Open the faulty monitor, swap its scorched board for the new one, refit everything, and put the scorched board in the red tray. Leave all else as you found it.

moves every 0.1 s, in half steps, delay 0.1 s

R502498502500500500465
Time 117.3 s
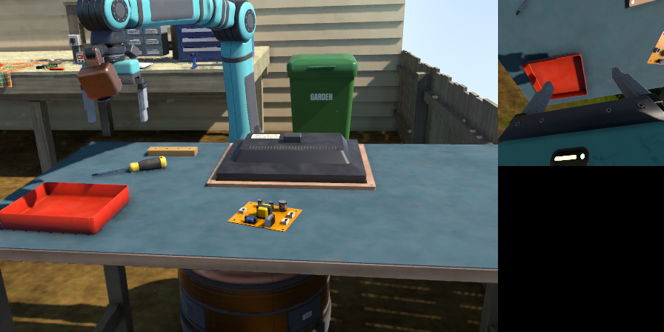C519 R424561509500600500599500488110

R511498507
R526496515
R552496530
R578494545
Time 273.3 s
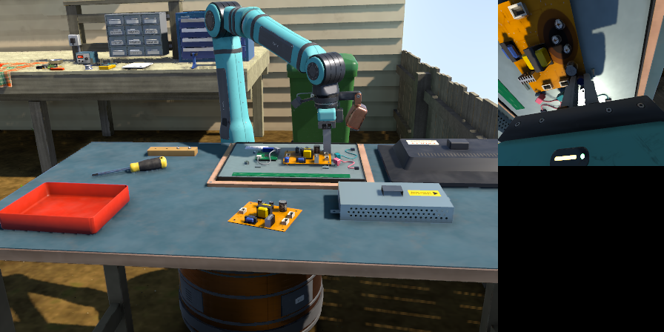C519 R551603572506600499514500599012

R500498502499500490500
R498498502
hold
hold
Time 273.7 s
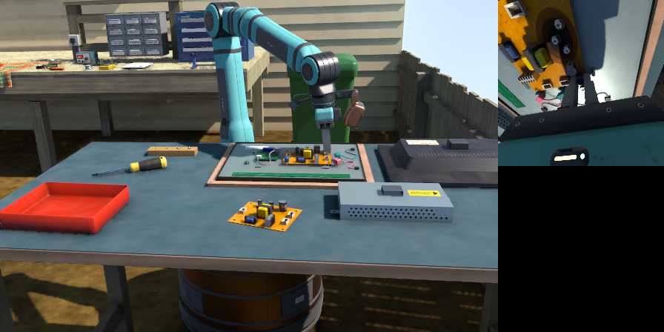C519 R552603572510599498514500599012

hold
R498484502
R498466502
R496438503
R488418504
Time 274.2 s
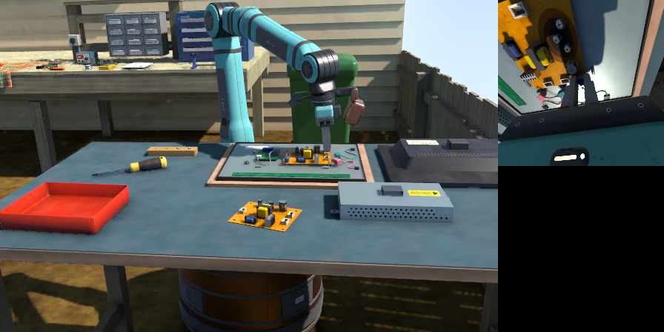C519 R551600572510599498514500599012

R455414510500500502500
R416428522
R377454529501500504500
R352480537501500506500
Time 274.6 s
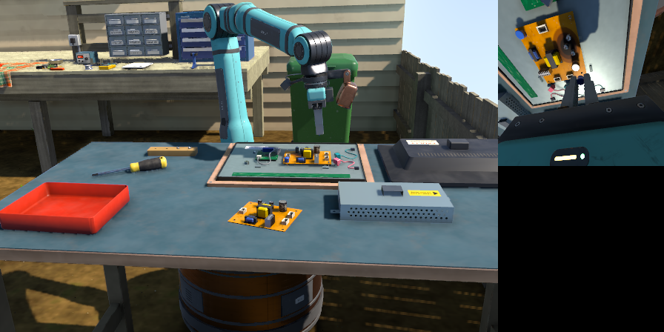C519 R541588574510599498514500599012

R340498539
R336506539501500508500
R336510539501500508500
R336510539501500508500
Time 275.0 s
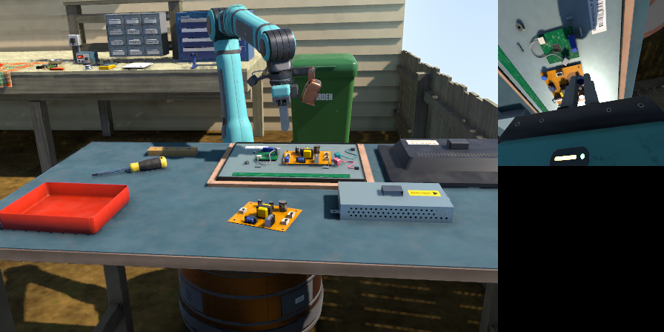C519 R516588580507600499514500599012

R338510539501500508500
R340510540501500508500
R344510538501500508500
R346510538501500508500
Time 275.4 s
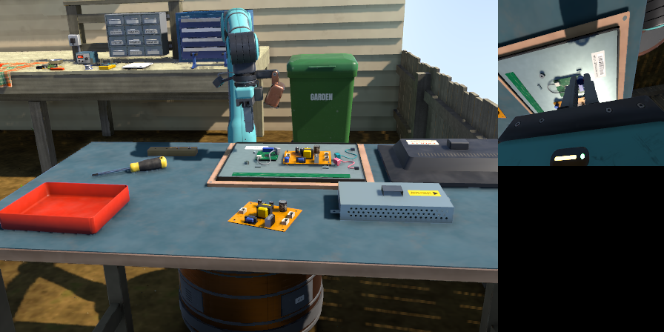C519 R491590586505600499514500599012

R348510537501500508500
R350510537501500508500
R350510537501500508500
R349510535501500508500
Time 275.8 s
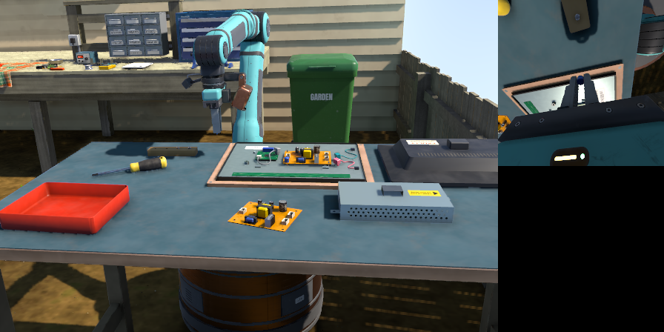C519 R467591591502600499514500599012

R349508535501500508500
R349508535501500508500
R361512533
R383524528503500506500
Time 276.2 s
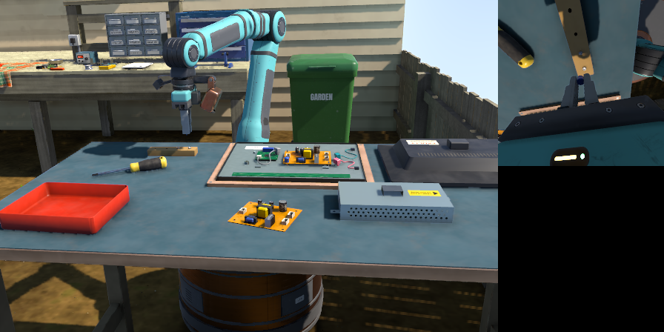C519 R444593596499600499514501599012

R412534522
R447538513
R473534508501500504500
R490522503
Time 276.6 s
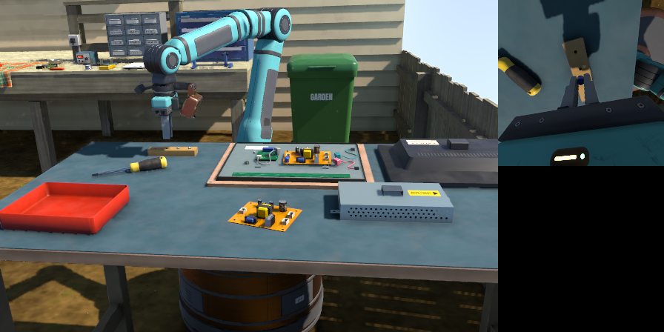C519 R433598599497600501514500599012

hold
hold
hold
hold
R500508502
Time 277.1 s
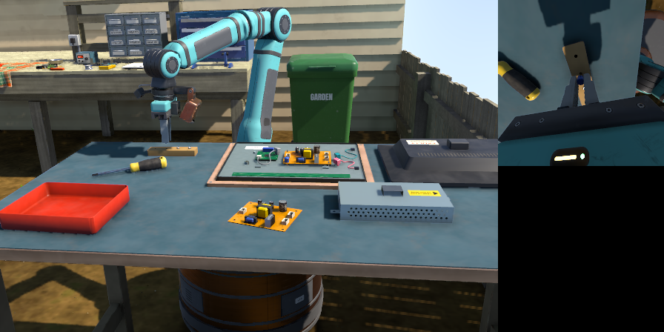C519 R433600599496600500514500599012

R500518502
R500524502
R500524502
R500520502
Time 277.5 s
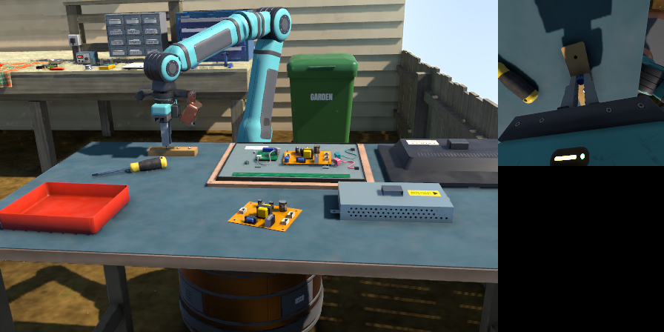C519 R433603599497600501514500599012

R500516502
hold
hold
hold
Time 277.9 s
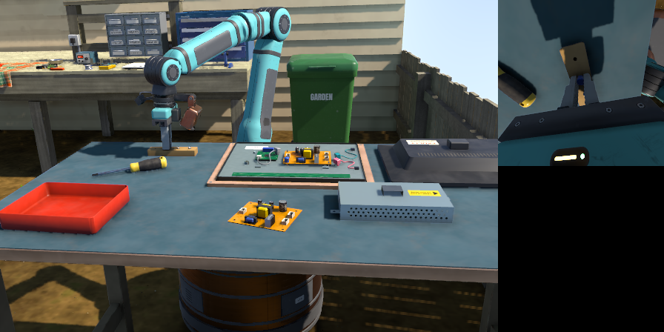C519 R433605599496600500514500599012

hold
R500498502500500500510
hold
hold
hold
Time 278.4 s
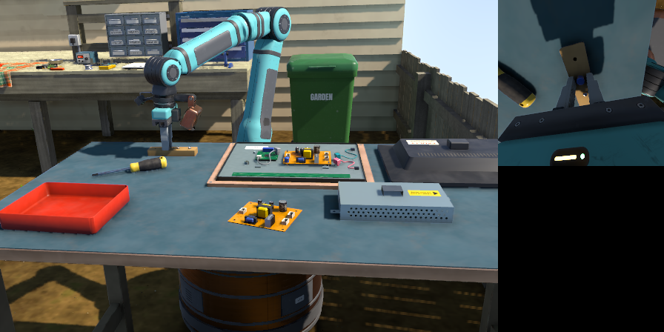C519 R433605599497600501514500599022

R500496502
R500484502
R502468500
R508444497
R519428491
R555430474
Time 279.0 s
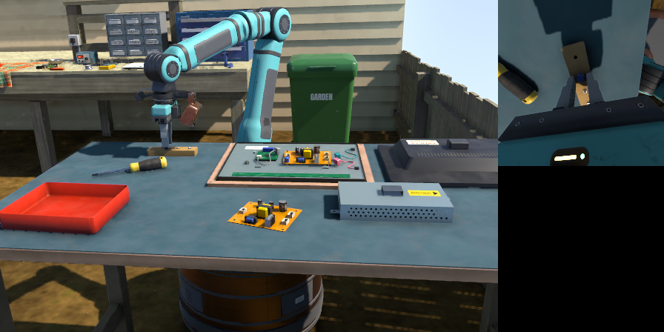C519 R433600599497600501514500599022

R593446455500500498496
R623466441
R638482433
R644490430
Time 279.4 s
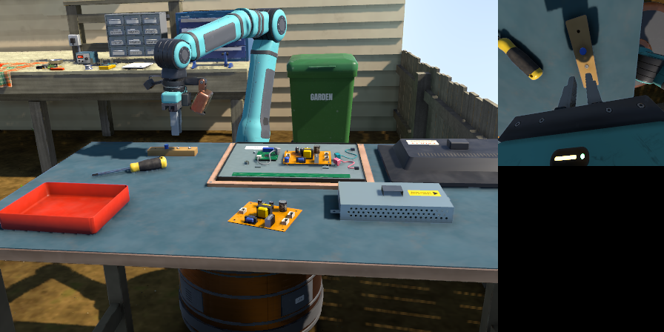C519 R447592592497600501514500599018

R646496429499500496500
R648496429
R651498427
R653498426497500496500
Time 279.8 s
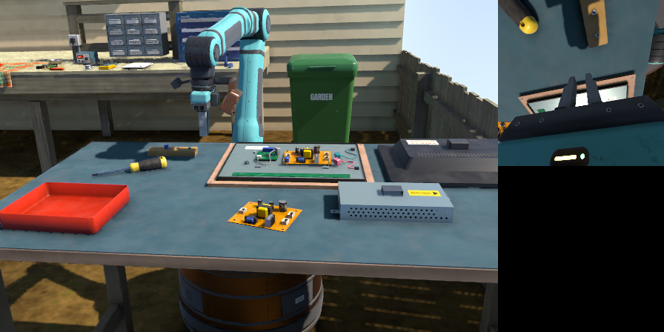C519 R470591580497600501514499599018

R655498424
R655496424
R657496426499500496500
R653496426499500494500
